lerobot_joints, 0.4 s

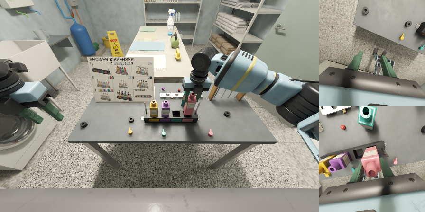R joints 108 29 -81 83 83 -96 53, 571 -165 952, 0 -1 -100, -1 -100 1, 44. L joints 127 76 -85 124 -77 102 -122, 381 357 1055, 1 -1 -100, 15 -99 1, 52. Torso joints 428. Base. Head 0 48. Camera 181 0 1335, 67 0 -74, 0 -100 0
{"right_j1.pos": 108.2, "right_j2.pos": 29.2, "right_j3.pos": -80.8, "right_j4.pos": 82.7, "right_j5.pos": 83.3, "right_j6.pos": -95.8, "right_j7.pos": 53.2, "right_grip.pos": 40, "left_j1.pos": 127.0, "left_j2.pos": 75.8, "left_j3.pos": -84.6, "left_j4.pos": 124.0, "left_j5.pos": -77.4, "left_j6.pos": 102.2, "left_j7.pos": -121.6, "left_grip.pos": 47, "t1.pos": 427.7, "forward.pos": 0.0, "left.pos": 0.0, "turn_left.pos": 0.0, "pan.pos": 0.0, "tilt.pos": 48.0}

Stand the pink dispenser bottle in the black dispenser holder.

{"right_j1.pos": 107.4, "right_j2.pos": 29.5, "right_j3.pos": -83.0, "right_j4.pos": 82.7, "right_j5.pos": 82.9, "right_j6.pos": -93.0, "right_j7.pos": 52.5, "right_grip.pos": 35, "left_j1.pos": 127.1, "left_j2.pos": 75.8, "left_j3.pos": -84.5, "left_j4.pos": 124.0, "left_j5.pos": -77.4, "left_j6.pos": 102.2, "left_j7.pos": -121.6, "left_grip.pos": 47, "t1.pos": 427.4, "forward.pos": 0.0, "left.pos": 0.0, "turn_left.pos": 0.0, "pan.pos": -0.1, "tilt.pos": 48.0}
